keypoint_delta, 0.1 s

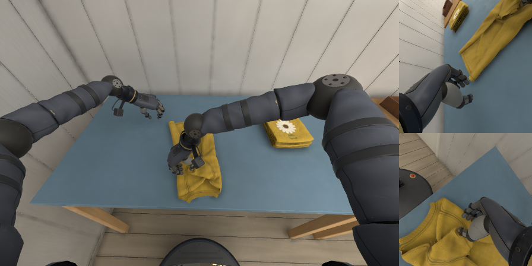R -51 519 277, 28 96 4, -95 28 -15, 25, tips 15 27 124, 21 67 126, 4 67 125, -13 67 121, -27 69 109. L -217 480 539, -4 97 26, -99 0 -15, 25, tips 15 -26 124, 21 -66 125, 4 -67 125, -13 -67 122, -28 -69 109. Base. Head 0 48. Camera 573, 0 74 67, 100 0 0

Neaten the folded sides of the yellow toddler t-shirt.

R508485506484506497491500498t500500500i500500500m500499501r500500500l500500500 L501500500503499501495500499t500500500m500500500l500501500 E500500
